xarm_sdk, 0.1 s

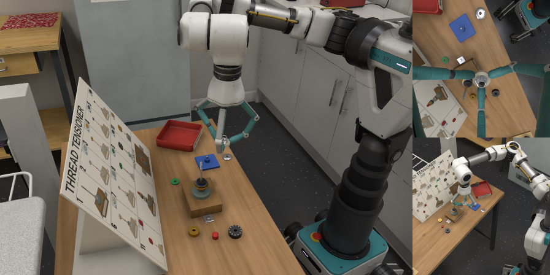R 533 -57 124, 1 0 -100, -37 93 0, 26, tips 0 -19 166, 17 10 167, -17 10 167. Camera 867 518 640, -36 -73 -58, -90 44 1
arm.set_servo_cartesian([532.6, -56.7, 124.2, -179.9, 0.6, -158.0])
arm.set_gripper_position(128)
arm.move_thumb(0.0, -18.9, 166.3)
arm.move_index(17.4, 10.4, 166.7)
arm.move_middle(-16.8, 10.0, 166.7)

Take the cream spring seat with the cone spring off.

arm.set_servo_cartesian([509.6, -65.3, 75.1, -180.1, 0.1, -158.0])
arm.set_gripper_position(56)
arm.move_thumb(0.0, -11.5, 163.3)
arm.move_index(8.8, 4.8, 162.4)
arm.move_middle(-7.8, 5.0, 161.7)
